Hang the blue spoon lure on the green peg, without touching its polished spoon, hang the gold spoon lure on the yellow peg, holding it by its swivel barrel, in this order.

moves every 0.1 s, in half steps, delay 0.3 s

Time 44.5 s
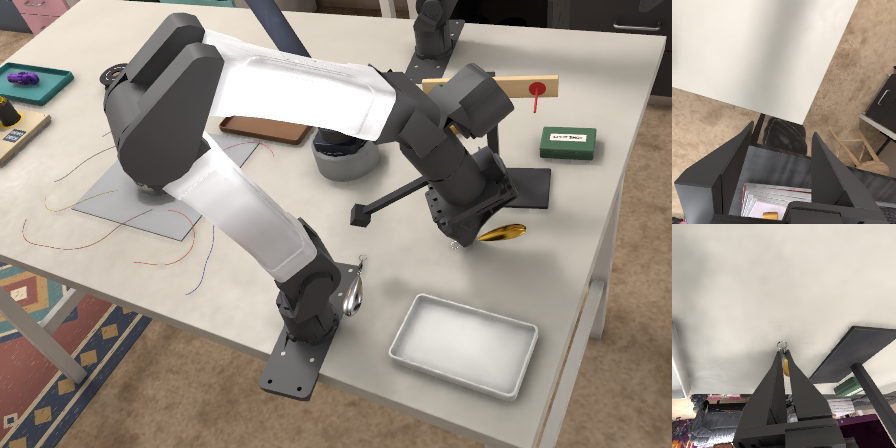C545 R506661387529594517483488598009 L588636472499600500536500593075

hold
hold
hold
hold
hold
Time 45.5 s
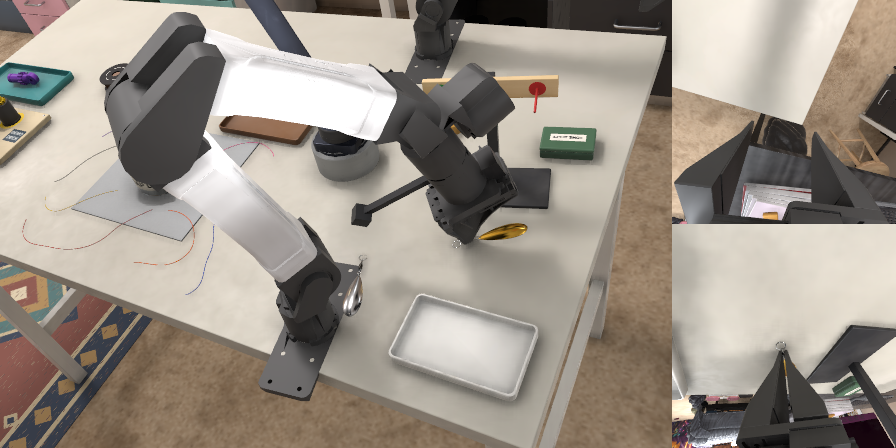C545 R506661387529594518483487598004 L588636472499600500536500593075

R513402507505478494500
R516410508507462492500
R522416506507450489500
R527420502507446487500
R530422502509444483500
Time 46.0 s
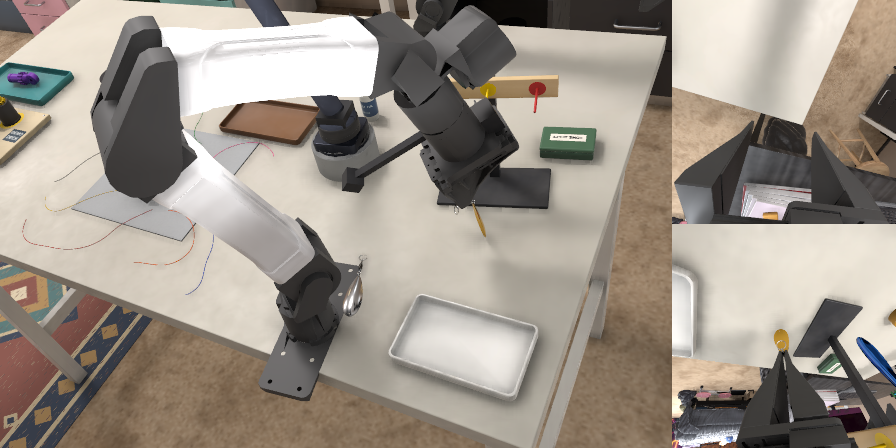C545 R507643388528594521474486595004 L588636472499600500536500593075

R528426504510446480500
R525432506507452479500
R523442510505462481500
R522462516505476486500
R522480521503488490500
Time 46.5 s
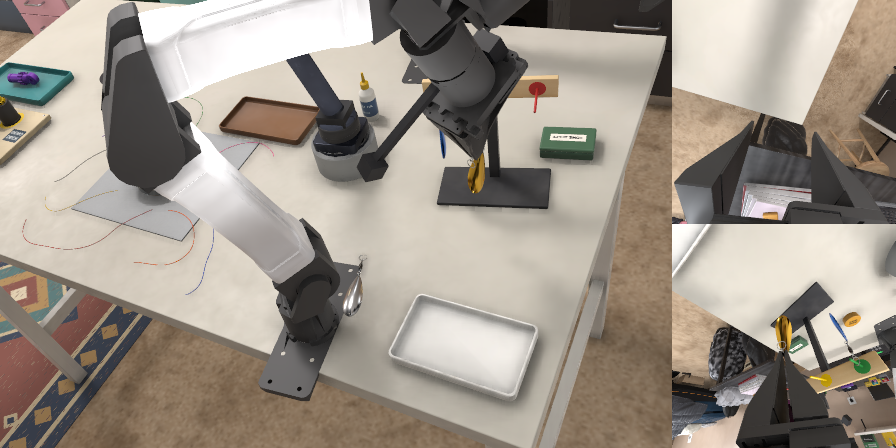C545 R513624389526588540432487573004 L588636472499600500536500593075

R515492519501494494500
R509494515
hold
hold
hold
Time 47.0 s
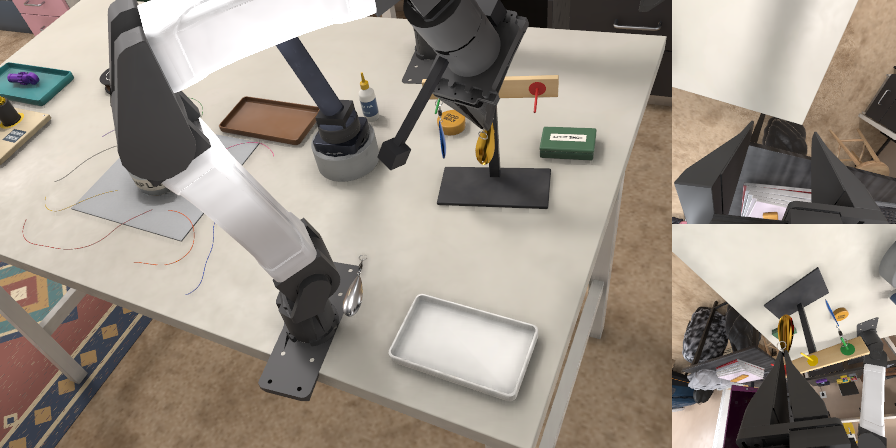C545 R517618392527585546421492561004 L588636472499600500536500593075

R508496504
hold
hold
hold
hold
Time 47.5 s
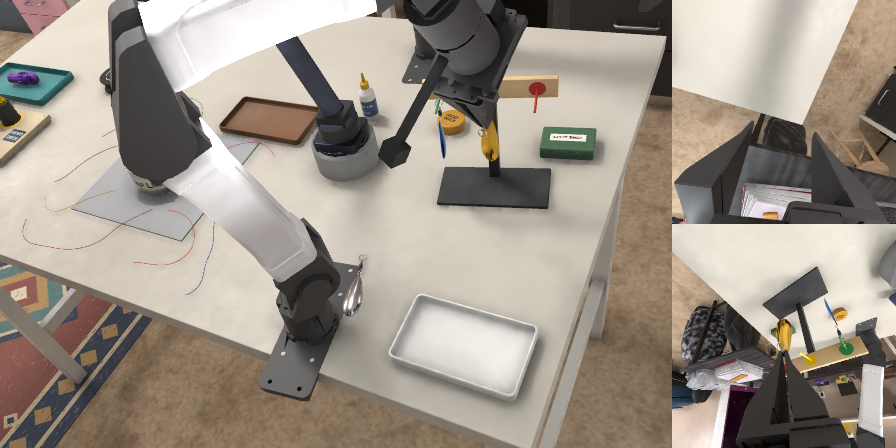C545 R517618393527585546421492561004 L588636472499600500536500593075

hold
hold
hold
hold
hold
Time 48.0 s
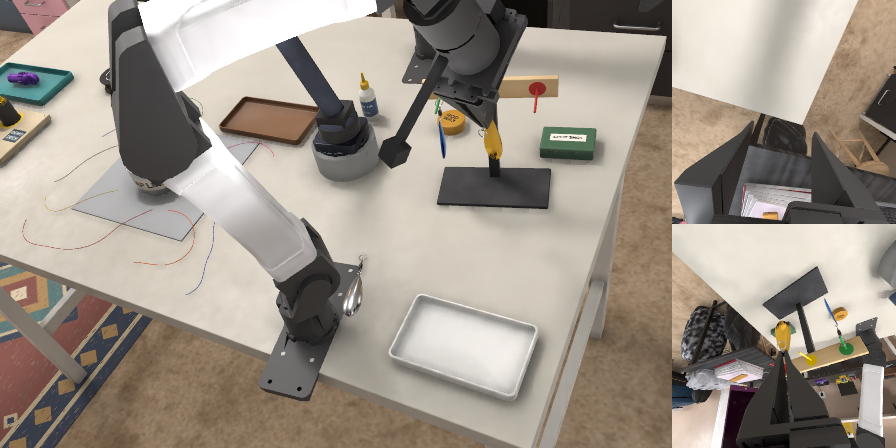C545 R517618393527585546421492561004 L588636472499600500536500593075

hold
R505502516
R504506528500500500500
R506504534500500500500
R509500531499500498500
R510496530500500497500
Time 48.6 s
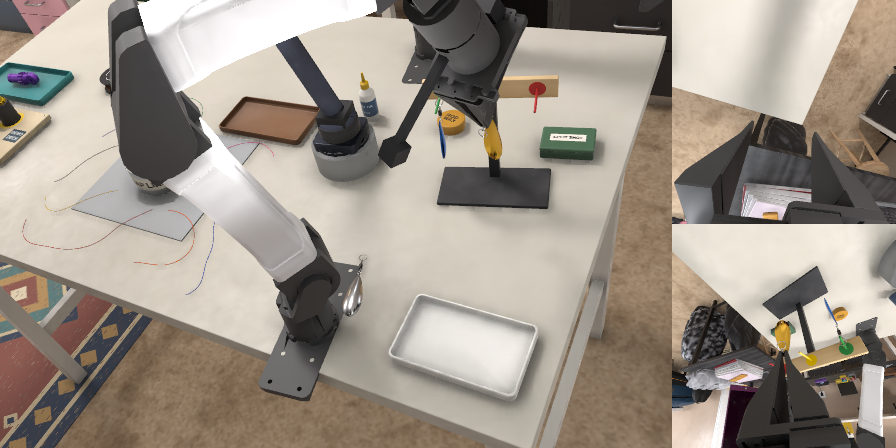C545 R517618394527585546421492561004 L588636472499600500536500593075

R514494527
R513494520
hold
R508496507
hold
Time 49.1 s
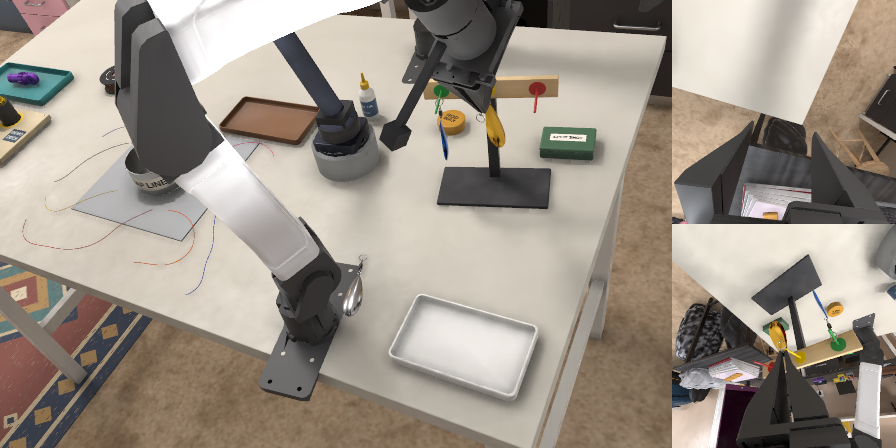C545 R517619401526585546421492560004 L588636472499600500536500593075

hold
hold
R506498505
hold
R506498505
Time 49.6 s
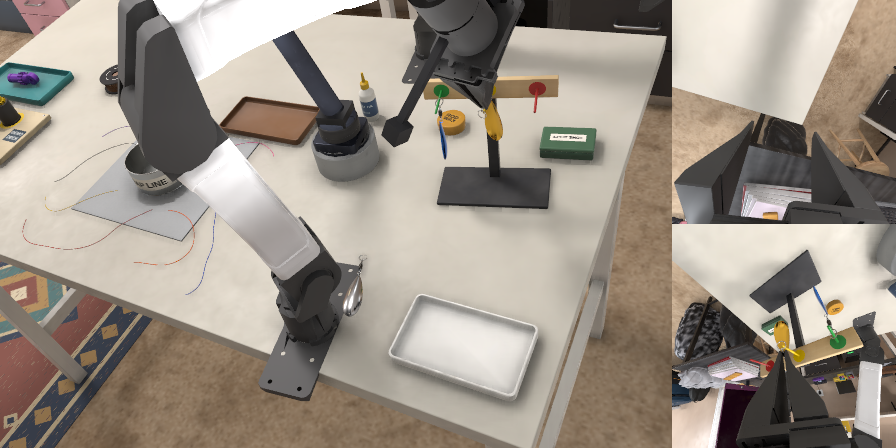C545 R518618401527585546421492560004 L588636472499600500536500593075

hold
hold
hold
hold
R509498508
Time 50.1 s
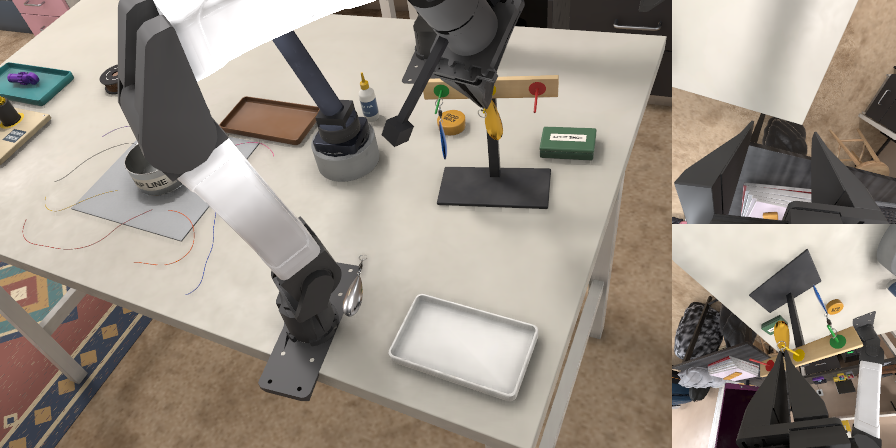C545 R518618402527584546421492560004 L588636472499600500536500593075

R511500514
R512500519
R513496520
R511494517
hold
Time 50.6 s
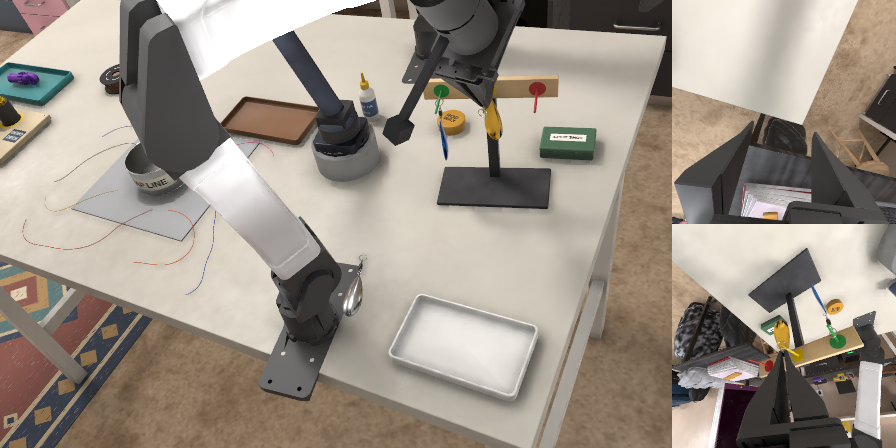C545 R518619402526585546421492560004 L588636472499600500536500593075

R508496507
hold
hold
hold
R515494506499514498500
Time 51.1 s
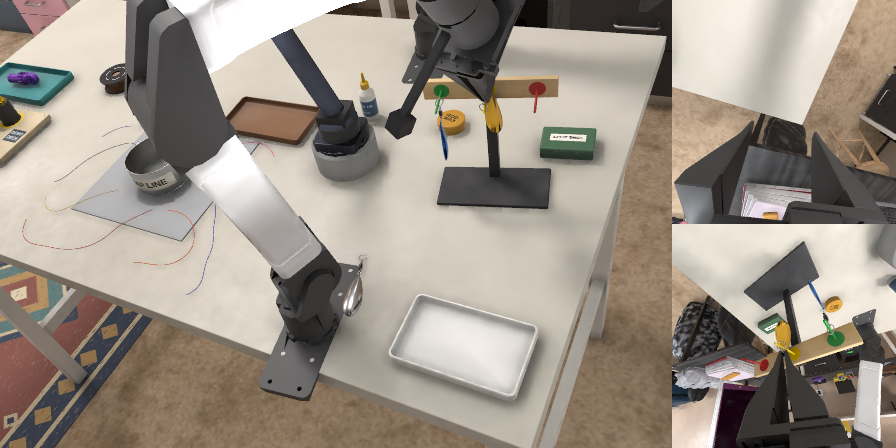C545 R519619405526585546421492560004 L588636472499600500536500593075

R519494505499528498500
R518500504497534500500
R513506500497534500500
R507508499497536500500
R504510499500534500509
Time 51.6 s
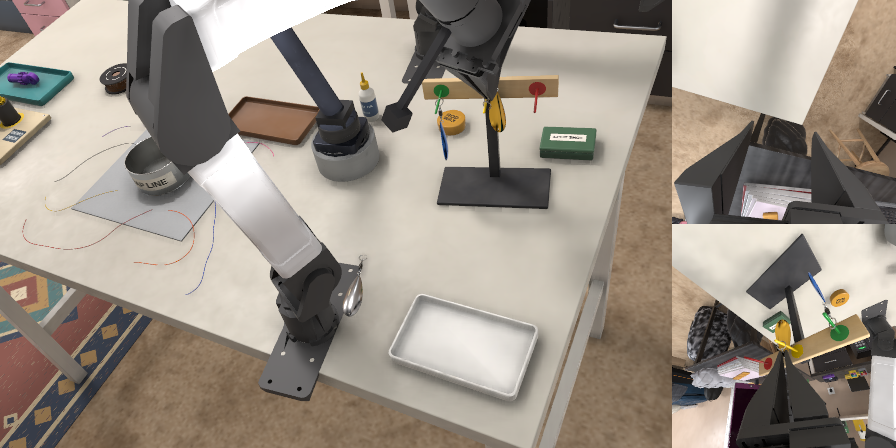C545 R521619405533585541431492572004 L588636472499600500536500593075

R502506499500522500500
hold
hold
R497494500
R494474489
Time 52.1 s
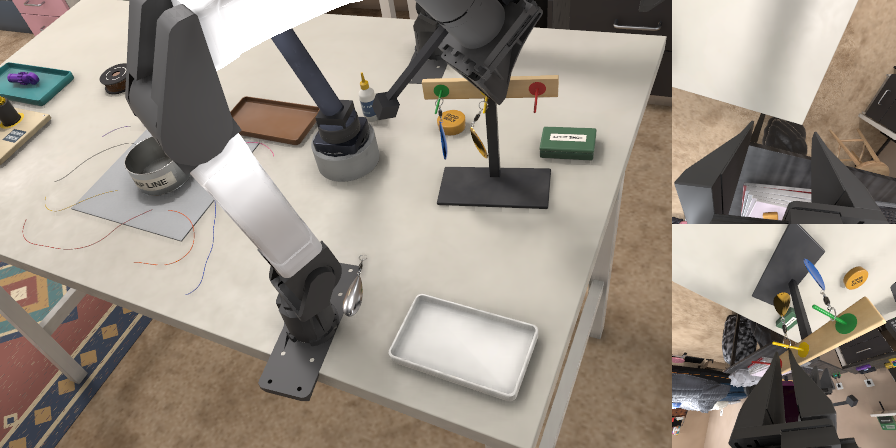C545 R522621404540586532448493585013 L588636472499600500536500593075

R492452476500500500500
R488440459502500499500
R484444444503502498521
R478460446
R483472458500500497539
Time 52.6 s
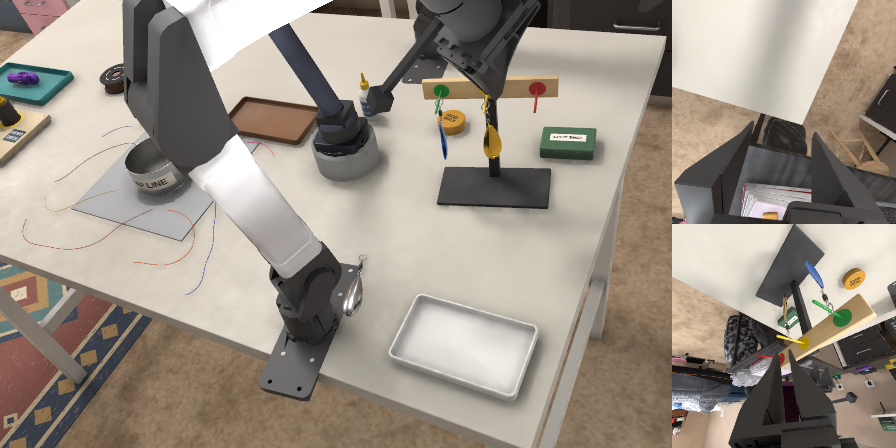C545 R521614400539587531448493585013 L588636472499600500536500593075

R489482476
R496488488502498499521
hold
hold
hold
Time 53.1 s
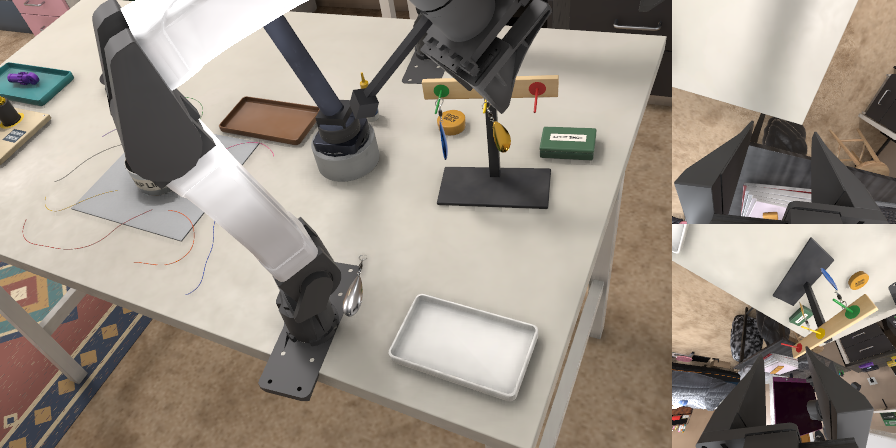C545 R518610392539586531448493585075 L588636472499600500536500593075

hold
hold
hold
hold
hold
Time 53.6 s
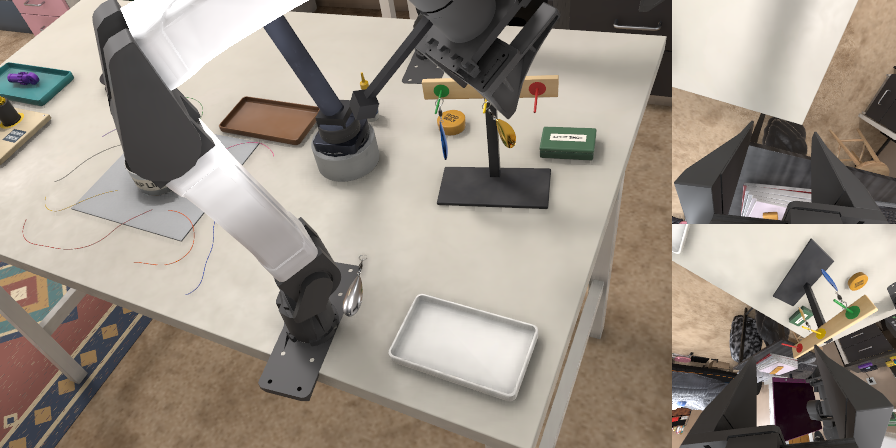C545 R518610391539586532448492585075 L588636472499600500536500593075

hold
hold
hold
hold
hold
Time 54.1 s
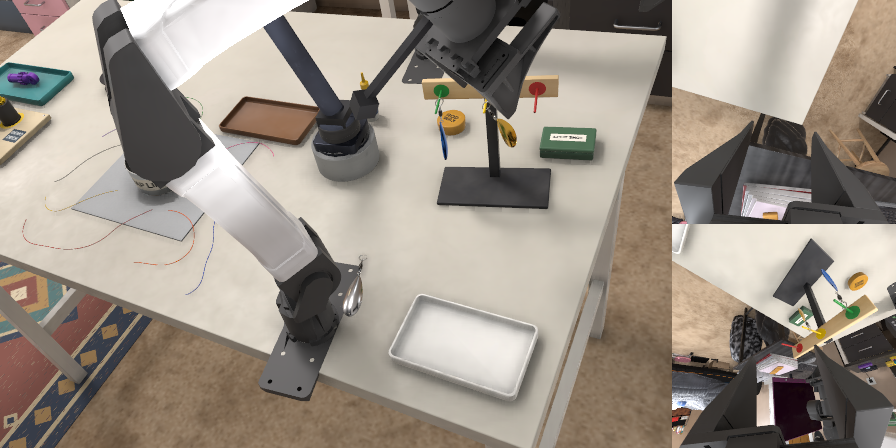C545 R518610391539586532448492585075 L588636472499600500536500593075

hold
hold
hold
hold
hold
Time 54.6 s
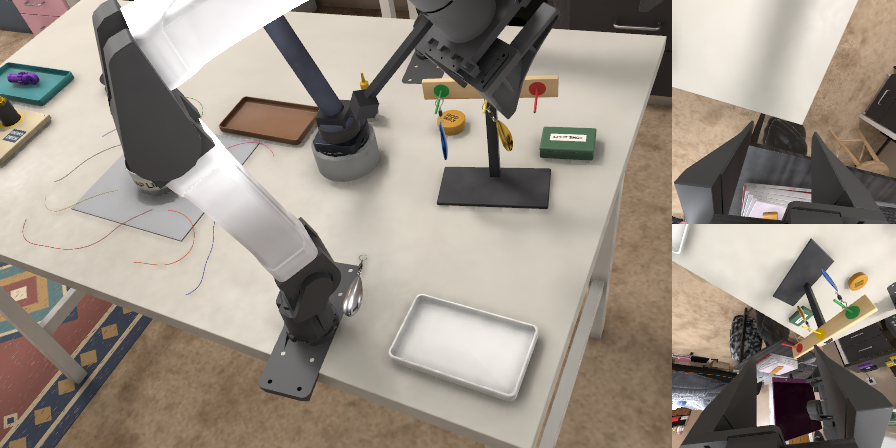C545 R518610391539586532448492585075 L588636472499600500536500593075

hold
hold
hold
R499492498
hold
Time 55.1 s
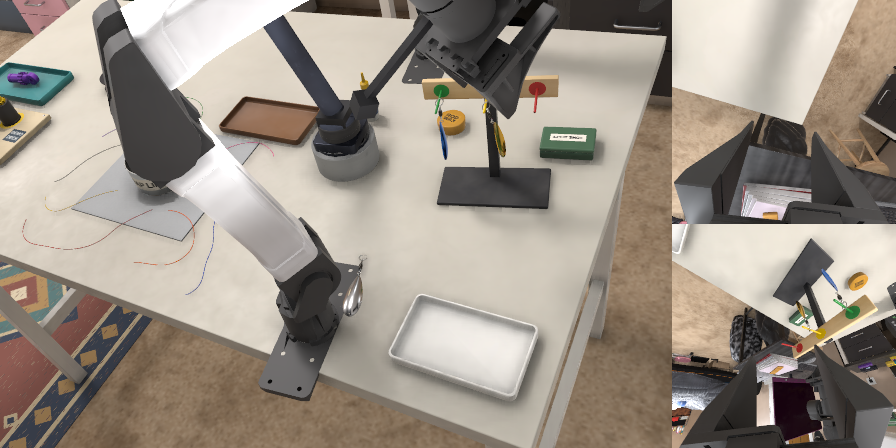C545 R518610391539586532448492585075 L588636472499600500536500593075

hold
hold
hold
hold
hold
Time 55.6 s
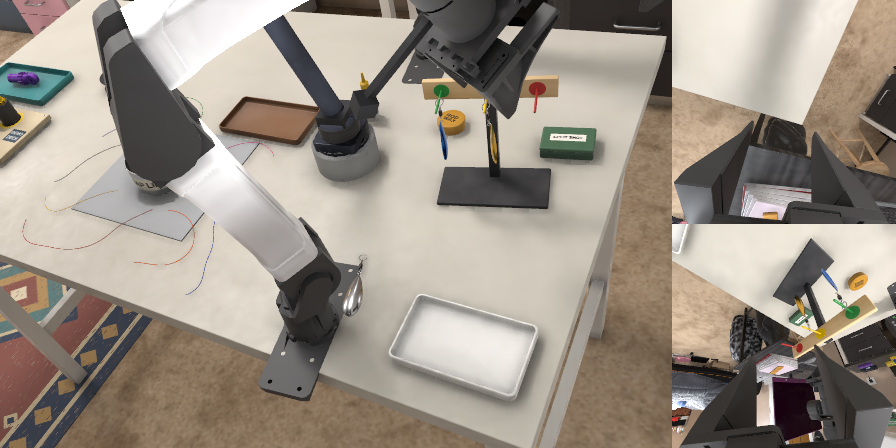C545 R518610391539586532448492585075 L588636472499600500536500593075

hold
hold
hold
hold
hold
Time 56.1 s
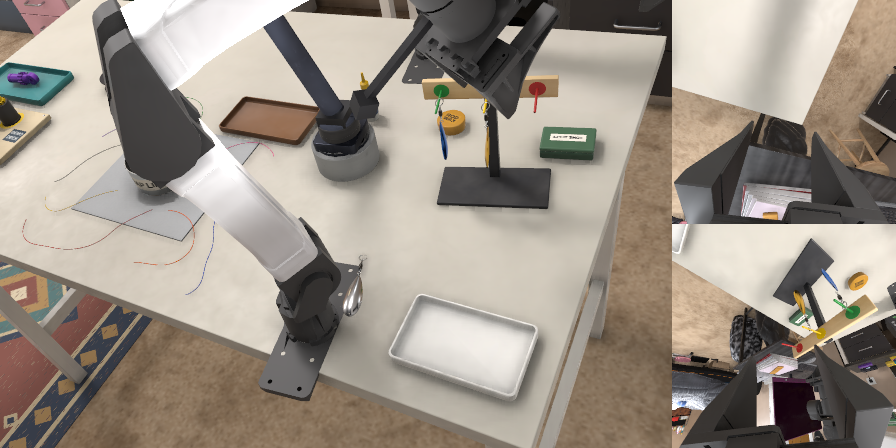C545 R518610391539586532448492585075 L588636472499600500536500593075

hold
hold
hold
hold
hold
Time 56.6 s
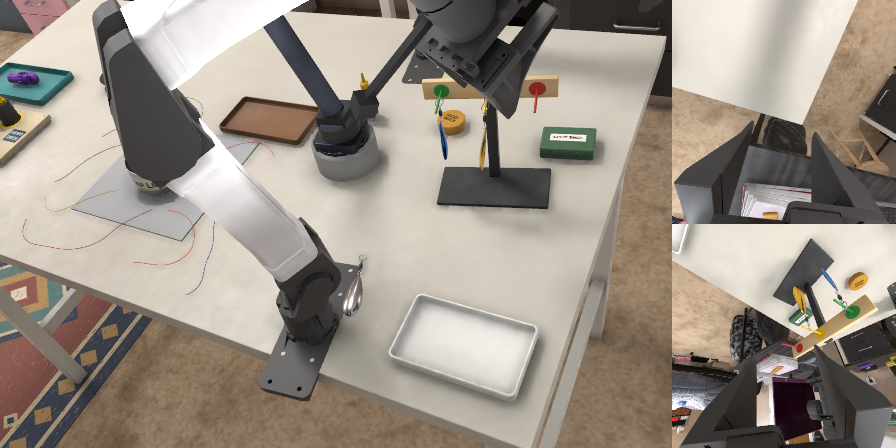C545 R518610391539586532448492585075 L588636472499600500536500593075

hold
hold
hold
hold
hold
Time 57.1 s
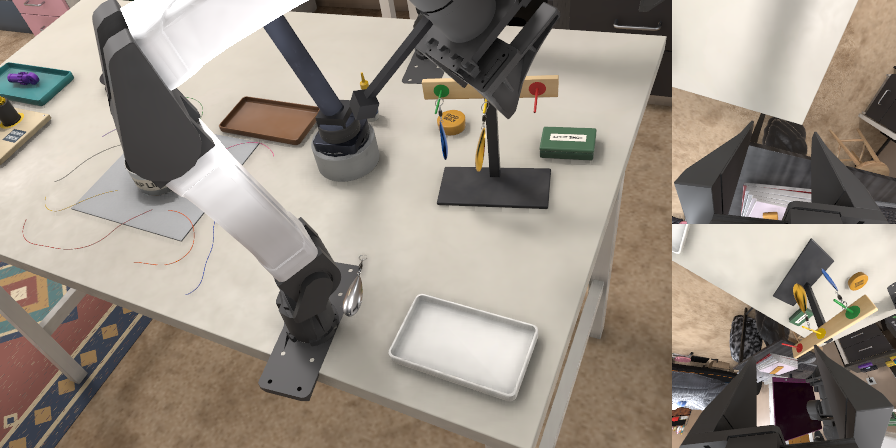C545 R518610391539586532448492585075 L588636472499600500536500593075

hold
hold
hold
hold
hold
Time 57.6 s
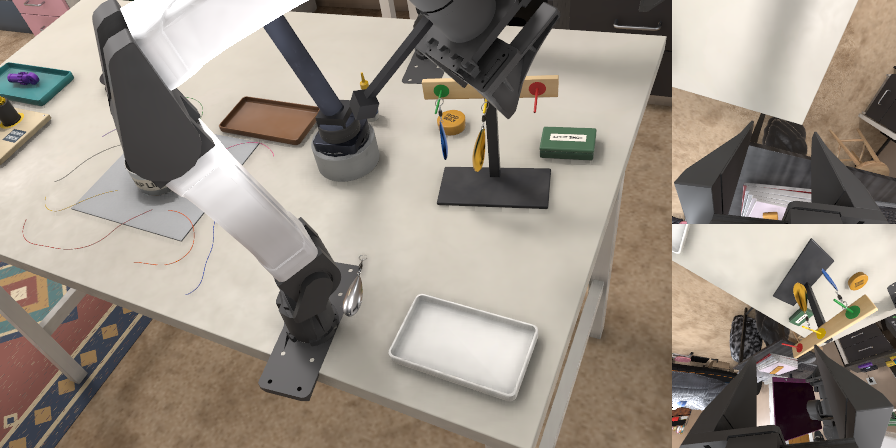C545 R518609391539586532448492585075 L588636472499600500536500593075

hold
hold
hold
hold
hold
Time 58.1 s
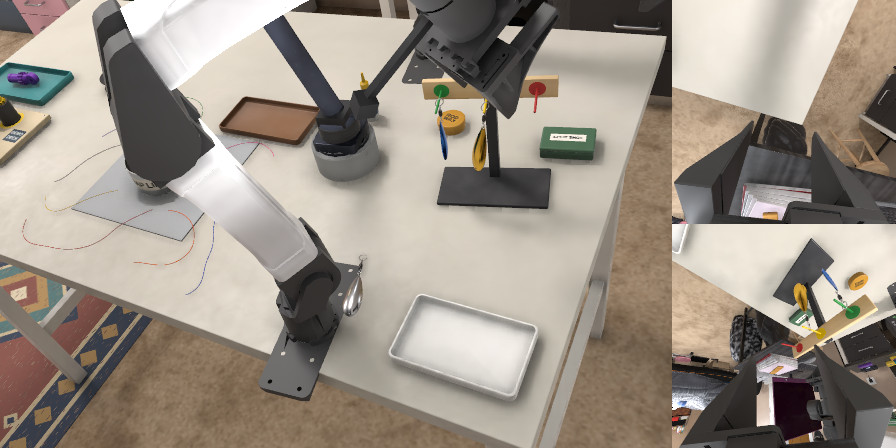C545 R518609391539586532448492585075 L588636472499600500536500593075

hold
hold
hold
hold
hold
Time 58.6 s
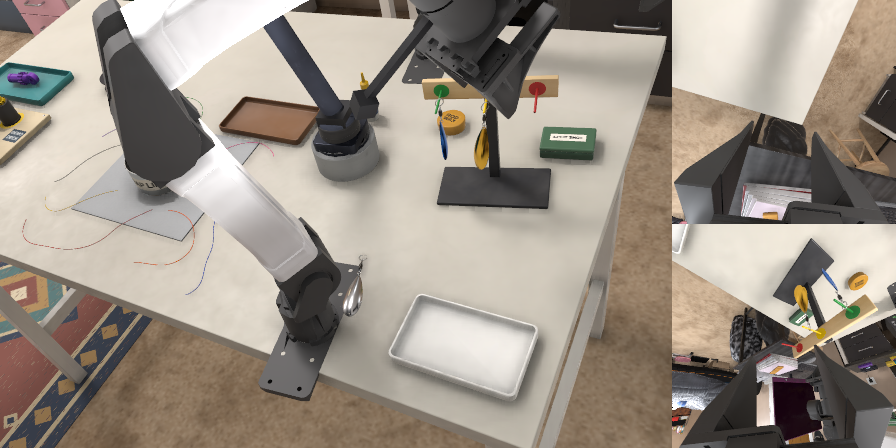C545 R518609391539586532448493585075 L588636472499600500536500593075

hold
hold
hold
hold
hold
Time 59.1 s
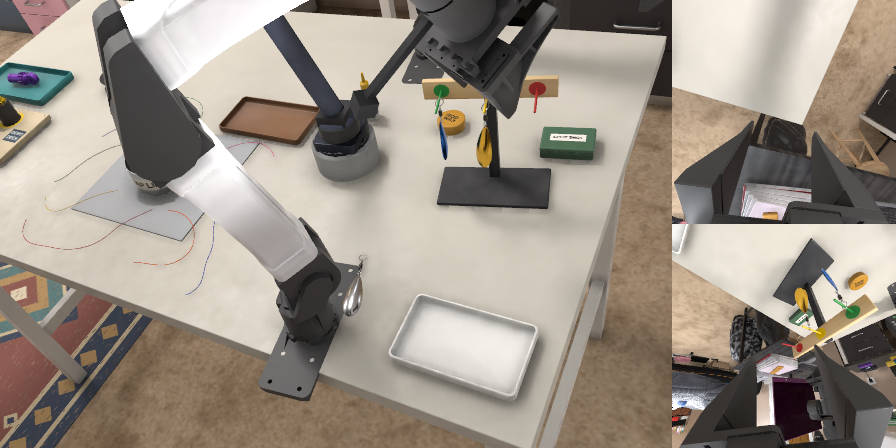C545 R518609391539586532448493585075 L588636472499600500536500593075

hold
hold
hold
hold
hold
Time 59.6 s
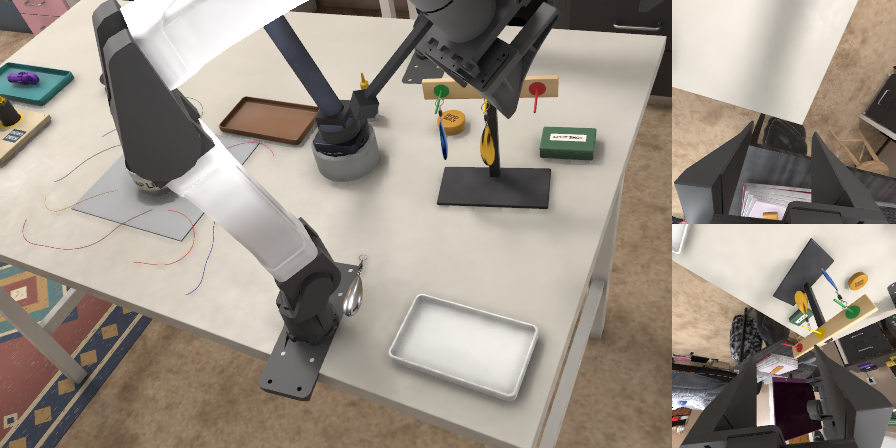C545 R518609391539586532448493585075 L588636472499600500536500593075

hold
hold
hold
hold
hold
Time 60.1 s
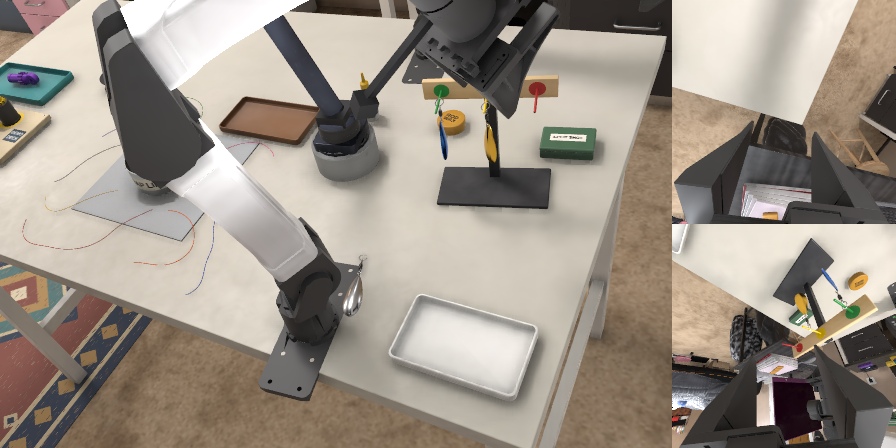C545 R518609391539586532448493585075 L588636472499600500536500593075

hold
hold
hold
hold
hold
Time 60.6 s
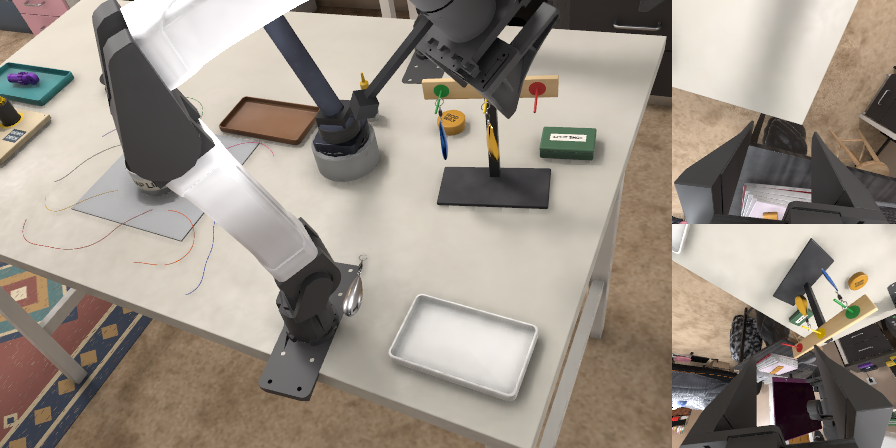C545 R518609391539586532448493585075 L588636472499600500536500593075

hold
hold
hold
hold
hold
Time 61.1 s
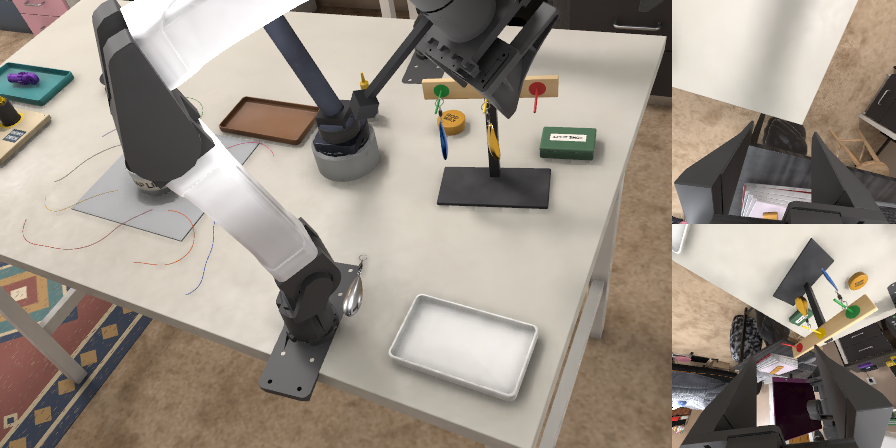C545 R518609391539586532448493585075 L588636472499600500536500593075

hold
hold
hold
hold
hold
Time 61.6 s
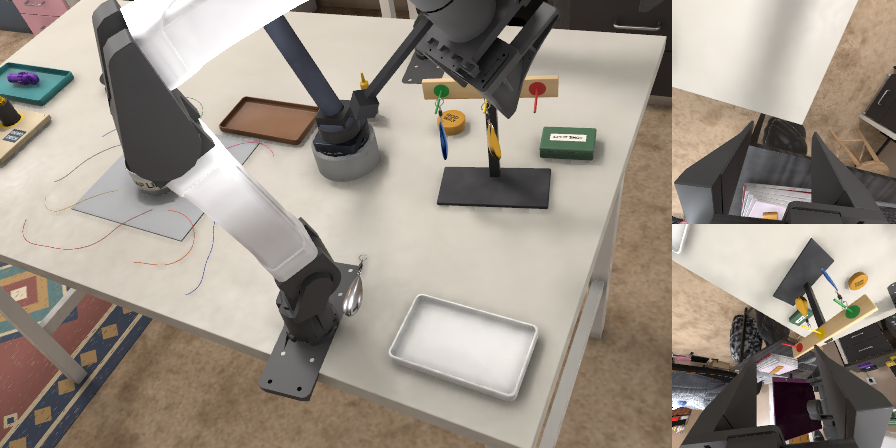C545 R518609391539586532448493585075 L588636472499600500536500593075

hold
hold
hold
hold
hold
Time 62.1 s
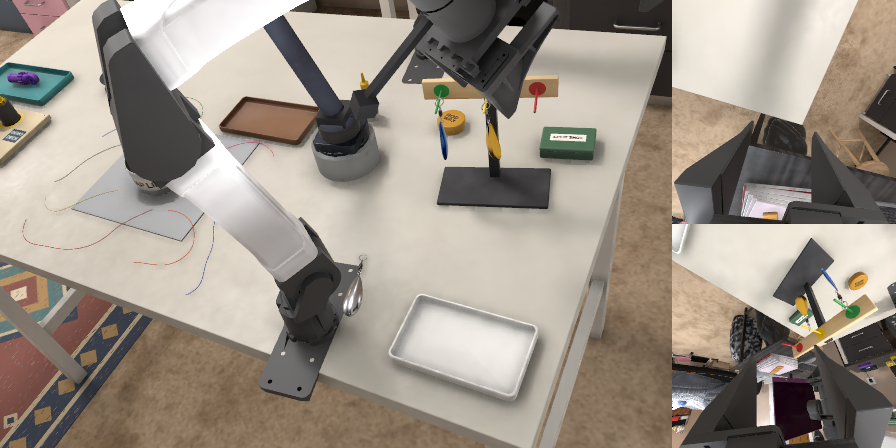C545 R518609391539586532448493585075 L588636472499600500536500593075

hold
hold
hold
hold
hold
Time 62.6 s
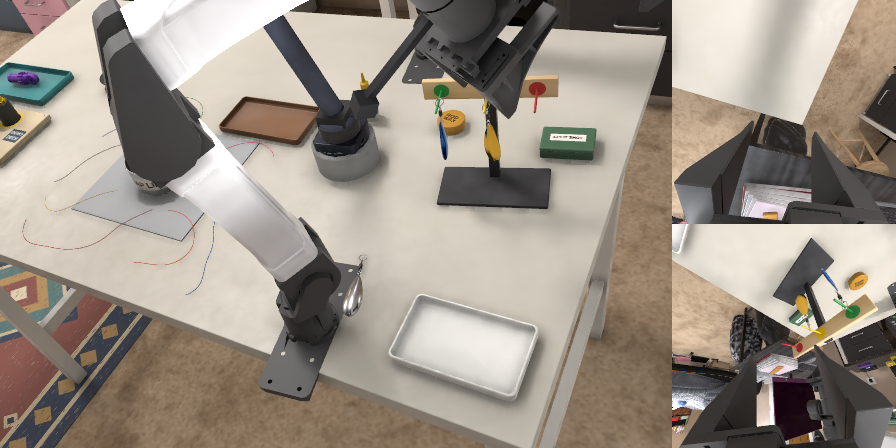C545 R518609391539586532448493585075 L588636472499600500536500593075

hold
hold
hold
hold
hold
